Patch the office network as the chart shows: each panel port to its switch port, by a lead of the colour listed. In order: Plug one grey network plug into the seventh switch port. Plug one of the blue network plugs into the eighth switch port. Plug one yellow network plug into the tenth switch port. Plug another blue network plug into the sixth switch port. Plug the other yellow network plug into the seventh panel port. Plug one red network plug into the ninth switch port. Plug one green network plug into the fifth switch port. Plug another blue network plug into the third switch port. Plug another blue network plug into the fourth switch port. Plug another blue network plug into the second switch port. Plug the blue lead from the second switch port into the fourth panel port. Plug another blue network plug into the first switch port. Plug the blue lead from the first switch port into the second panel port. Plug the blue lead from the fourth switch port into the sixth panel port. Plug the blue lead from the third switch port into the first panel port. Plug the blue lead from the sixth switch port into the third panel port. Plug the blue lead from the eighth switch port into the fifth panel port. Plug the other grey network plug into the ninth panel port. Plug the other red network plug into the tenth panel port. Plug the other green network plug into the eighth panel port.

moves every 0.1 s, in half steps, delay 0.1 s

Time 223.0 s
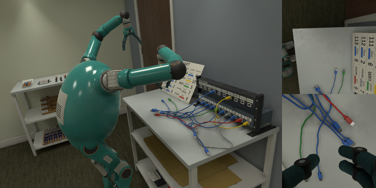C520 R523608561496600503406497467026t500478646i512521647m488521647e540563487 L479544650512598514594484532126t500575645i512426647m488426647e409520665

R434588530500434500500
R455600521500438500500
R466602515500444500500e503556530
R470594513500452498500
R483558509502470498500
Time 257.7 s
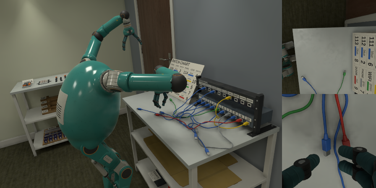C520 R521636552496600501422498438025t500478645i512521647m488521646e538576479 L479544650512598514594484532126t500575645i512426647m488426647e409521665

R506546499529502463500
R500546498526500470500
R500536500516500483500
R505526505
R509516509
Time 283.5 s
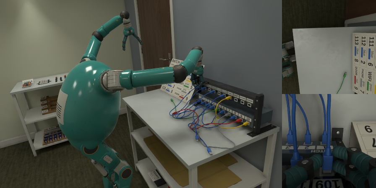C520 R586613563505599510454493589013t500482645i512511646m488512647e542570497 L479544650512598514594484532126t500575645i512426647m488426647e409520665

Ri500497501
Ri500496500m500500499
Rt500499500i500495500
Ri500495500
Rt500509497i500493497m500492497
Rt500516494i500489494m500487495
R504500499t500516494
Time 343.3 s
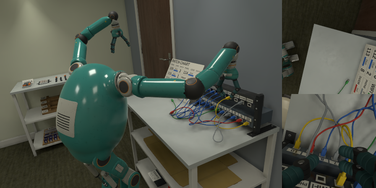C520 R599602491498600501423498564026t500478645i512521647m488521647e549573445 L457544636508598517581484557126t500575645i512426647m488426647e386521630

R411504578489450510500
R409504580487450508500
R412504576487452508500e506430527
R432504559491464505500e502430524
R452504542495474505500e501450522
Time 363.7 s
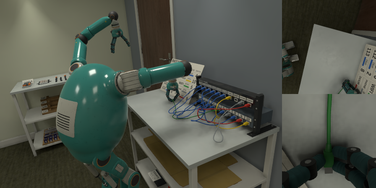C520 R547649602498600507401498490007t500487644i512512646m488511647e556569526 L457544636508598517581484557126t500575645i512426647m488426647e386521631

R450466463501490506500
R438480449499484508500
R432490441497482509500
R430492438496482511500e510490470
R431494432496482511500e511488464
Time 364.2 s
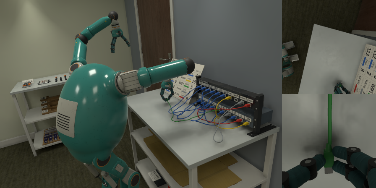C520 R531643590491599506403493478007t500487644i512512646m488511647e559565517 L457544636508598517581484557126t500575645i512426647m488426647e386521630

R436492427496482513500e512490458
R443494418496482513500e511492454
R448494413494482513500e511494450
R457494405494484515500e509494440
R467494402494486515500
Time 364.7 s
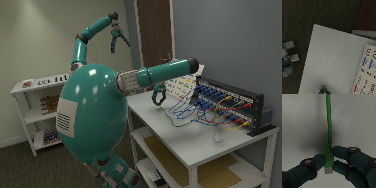C520 R515640569480598501409482463007t500487644i512512646m488511647e562563503 L457544636508598517581484557126t500575645i512426647m488426647e386521630

R477496398494490513500
R487492399494492511500
R497492401495496509500
R508490404495502507500
R516488407497506505500
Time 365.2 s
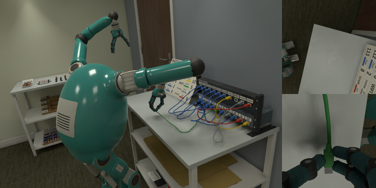C520 R511639541470595495414471458007t500487644i512512646m488511647e561559478 L457544636508598517581484557126t500575645i512426647m488426647e386521630

R521488414498506502500
R515492441498504502500
R509496468498504502500
R507498483
R507498483500502500500t500529483m500472485e488502475
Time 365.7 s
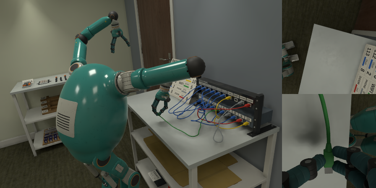C520 R515636524468595496413469462007t500487644i512512646m488511647e554553460 L457544636508598517581484557126t500575645i512426647m488426647e386521631

R507498481500502500500e488506472
R507498479e487502470
R509496480500502500500e484492476
R507498481500504500500
R506498485
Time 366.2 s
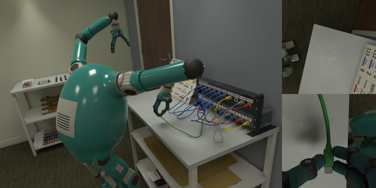C520 R517636519468595496412469464007t500487644i512512646m488511647e550552453 L457544636508598517581484557126t500575645i512426647m488426647e386521630

hold
hold
hold
hold
hold
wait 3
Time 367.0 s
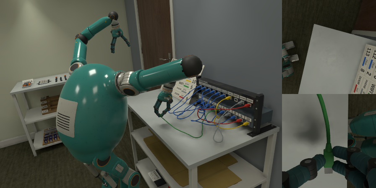C520 R517635517468595496412469465007t500487644i512512646m488511647e549550452 L457544636508598517581484557126t500575645i512426647m488426647e386521630

hold
Rm500472484
Re498510498
hold
Re499520494
R498502500500500500500
Re502542486
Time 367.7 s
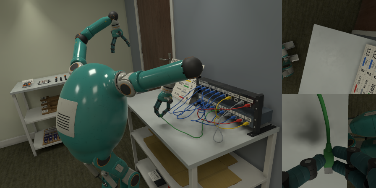C520 R517636517468595496412469465007t500487644i512512646m488511646e549553451 L457544636508598517581484557126t500575645i512426647m488426647e386521631

Re505566479
Re505580479
Re504582483
R502500500e500580490
R509490493500508498500e489566479
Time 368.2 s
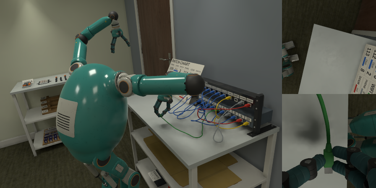C520 R517635518468595497412469465007t500487644i512512646m488511646e550573446 L457544636508598517581484557126t500575645i512426647m488426647e386521630

R519480479499522496500e471556458
R527472468501532494500e457548444
R534466460501542494500
R542458455501548494500
R545454451499554494500e442508436
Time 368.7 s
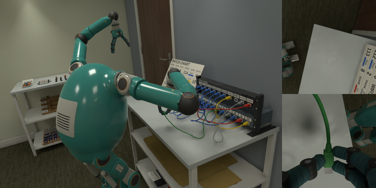C520 R526627509473596508404473495007t500487644i512512646m488511646e538587432 L457544636508598517581484557126t500575645i512426647m488426647e386520630

R549450446499558492500e442478440
R554448445497560490500e445468444
R561448446497562490500e448456453 Le497494496
R571452451497562490500e458456464
R578458454495560491500e477470483
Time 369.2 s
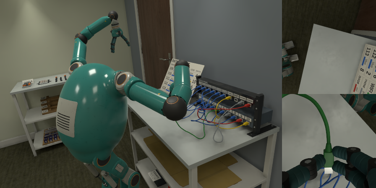C520 R542613494488598517415481549007t500487644i512512646m488511646e523579418 L457544636508598517581484557126t500575645i512426647m488426647e386520630

R585462461493558491500e491466491
R586468465493556493500e498452498
R586472469493552493500t500529484m500471483e507458505
R587476473491546493500e518468513
R586480483493536495500
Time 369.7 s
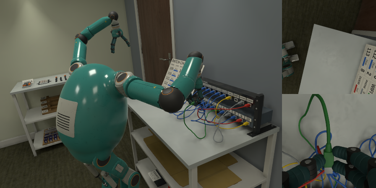C520 R565604484502599513449490585007t500487644i512512646m488511646e524569418 L457544636508598517581484557126t500575645i512426647m488426647e386520630

R584486493495526497500
R583494502495516497500
R580500510
R573504517
R568506520500496498500
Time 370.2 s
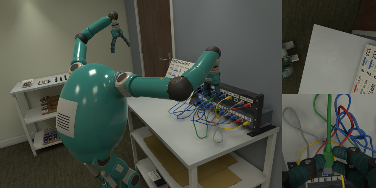C520 R587603484505599510460493592007t500487645i512512646m488510646e534563427 L457544636508598517581484557126t500575645i512426647m488426647e386520630

R562512519500494498500
R558516520
R552520521500498498500
R545524519
R541524518
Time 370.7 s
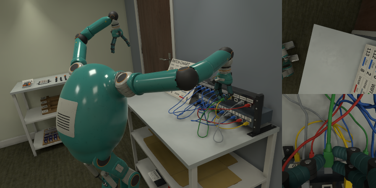C520 R602608490505599509457494590007t500487645i512512646m488510646e542557437 L457544636508598517581484557126t500575645i512426647m488426647e386520630

R537522517
R535520515
R530516512
R519508507
R507502503
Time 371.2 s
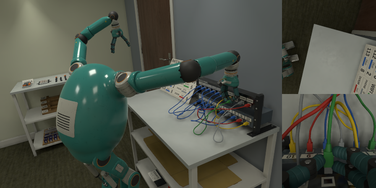C520 R611612493505599509457494590007t500487645i512512646m488510646e546553446 L457544636508598517581484557126t500575645i512426647m488426647e386520630

hold
hold
hold
hold
R498500502
hold
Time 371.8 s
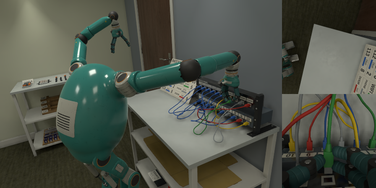C520 R611613493506599509457494590007t500487645i512512646m488510646e546553446 L457544636508598517581484557126t500575645i512426647m488426647e386520630

hold
hold
R512502502498496500500
R523502505496496499500
R521502507
R515500506
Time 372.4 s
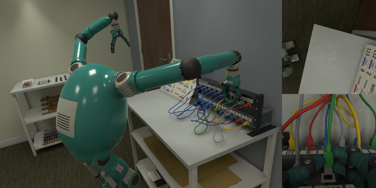C520 R614613494506600508455496589007t500487645i512512646m488510646e547551450 L457544636508598517581484557126t500575645i512426647m488426647e386520630

R517498507
R522498509
R522498509
R517498507t500522488i500481491m500477488
R509498503501500496500t500508497i500493498m500492497
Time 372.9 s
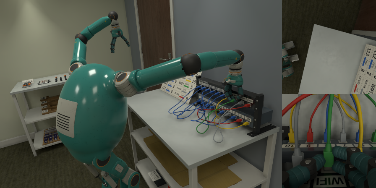C520 R617613495505600507455496589007t500487645i512512646m488511646e549549455 L456544636508598517581484557126t500575645i512426647m488426647e386520630

R502500500t500499500i500501500m500501500
R498500498502500498500t500499500i500501500
R496500499
R493500497
R490500498
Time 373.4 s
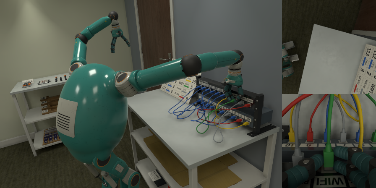C520 R616613495506599508455496589012t500484645i512514646m488513647e548550452 L457544636508598517581484557126t500575645i512426647m488426647e386520630

hold
R498500498
Rt500502499i500499500
Rt500499501i500497501
hold
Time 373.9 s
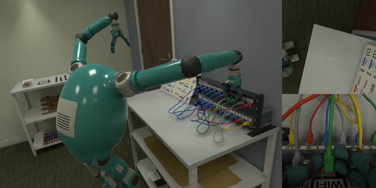C520 R615613495506599508455496589011t500485645i512513646m488513647e548550451 L457544636508598517581484557126t500575645i512426647m488426647e386520630

Ri500496501m500499500
Ri500494500
Rt500501500i500499500
Rt500511496i500492496m500492497
Rt500518492i500488493m500487494
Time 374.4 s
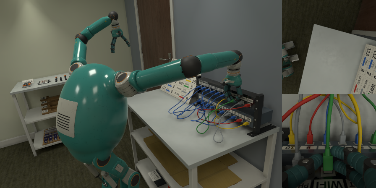C520 R615613495506599508455496589009t500484646i512510647m488512647e548550451 L457544636508598517581484557126t500575645i512426647m488426647e386520630

Rt500518492i500486493m500487494
R507498503t500521490i500484493m500484493
R517498507t500524488i500482492m500482492
R522498509t500525487i500480491m500480491
R522500509t500527484i500478488m500478489
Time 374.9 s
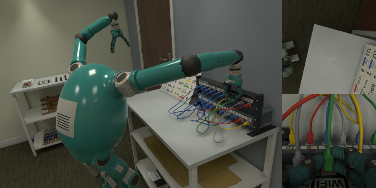C520 R616612495506600507455496589006t500487645i512509646m488511646e549549454 L456544636508598517581484557126t500575645i512426647m488426647e386520630

R509502505t500530482i500475487m500475487
R498500498t500531481i500474486m500474487
R493500497
R494500499
Rt500528483i500476487m500476488
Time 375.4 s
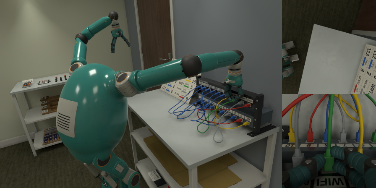C520 R616613495507599508455496589006t500487645i512509646m488511646e548550452 L457544636508598517581484557126t500575645i512426647m488426647e386520630

Rt500531481i500474486m500474487
hold
Rt500528483i500477488m500477488
Rt500515492i500489494m500489494
Rt500499499i500504499m500503499
Rt500493501i500510500m500508500
Rt500493501i500510501m500508501
Rt500493501
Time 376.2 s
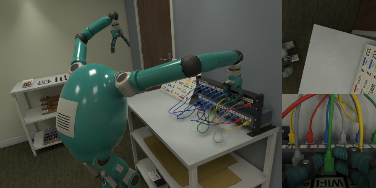C520 R615613495506599508455496589018t500482645i512517646m488517646e548550452 L457544636508598517581484557126t500575645i512426647m488426647e386520630

R500500500t500497500i500503500m500502500
Rt500499500
Rt500501500i500499500
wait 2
R489476496t500499500i500502500m500502500
R476450489500500498500
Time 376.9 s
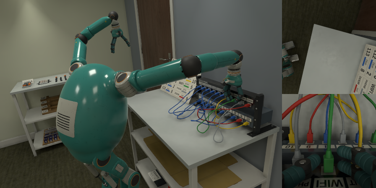C520 R615611495506599508455496589023t500479645i512519647m488519646e548551450 L457544636508598517581484557126t500575645i512426647m488426647e386520630

R459436486501502494500
R449432485503504491500t500499500
R455418495502504490500e482516464
R467402507502502490500
R472394518502504490500
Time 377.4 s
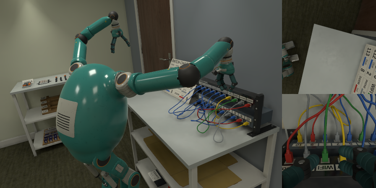C520 R604589493515598510457498590026t500478645i512521647m488521646e543556439 L457544636508598517581484557126t500575645i512426647m488426647e386520630

R470392527502504490500
R455410539502504488500
R439434554502504486500
R429462565502504488500
R429488563503504491500
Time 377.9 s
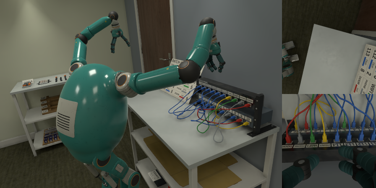C520 R591568505528595512461500592026t500478645i512521647m488521646e544553443 L457544636508598517581484557126t500575645i512426647m488426647e386520630

R456500541501502496500
R486502512
hold
hold
hold
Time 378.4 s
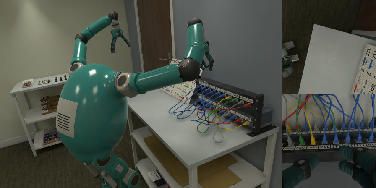C520 R585568511530595512462500592026t500478645i512521647m488521646e545552444 L457544636508598517581484557126t500575645i512426647m488426647e386520630

hold
hold
hold
hold
hold
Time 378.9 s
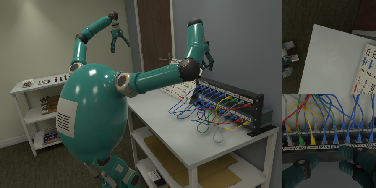C520 R585568511530595512462500592026t500478645i512521647m488521646e545552444 L457544636508598517581484557126t500575645i512426647m488426647e386520630

hold
hold
hold
hold
hold
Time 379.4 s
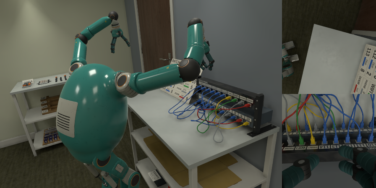C520 R585568511530595512462500592026t500478645i512521647m488521646e545552444 L457544636508598517581484557126t500575645i512426647m488426647e386520630

done
